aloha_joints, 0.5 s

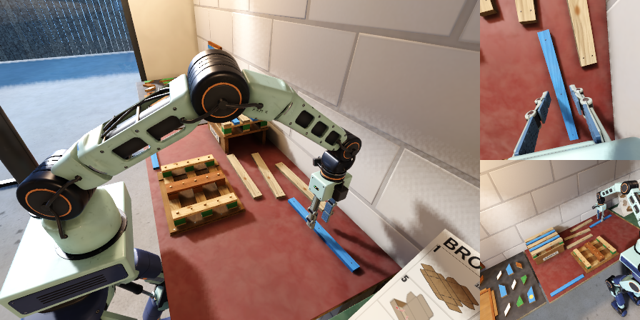R joints 18 55 15 73 -14 54 -94, 633 -101 48, 0 0 -100, 100 6 0, 48. Torso joints 352. Base. Camera 219 -452 630, 31 75 -59, 92 -39 -1
[0.317, 0.961, 0.256, 1.267, -0.253, 0.949, -1.648, 0.35, 0.352, 0.000, 0.000, 0.000]

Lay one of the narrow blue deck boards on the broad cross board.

[0.302, 0.995, 0.250, 1.274, -0.259, 0.906, -1.630, 0.35, 0.352, 0.000, 0.000, 0.000]
